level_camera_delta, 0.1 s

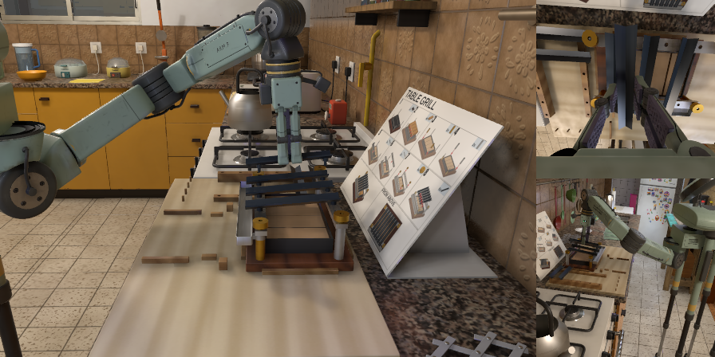R 43 240 823, 9 100 1, 9 0 -100, 25. Base. Camera 401, 0 34 94, 100 -1 0

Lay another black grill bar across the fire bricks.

R500524493499506500489 B500500500
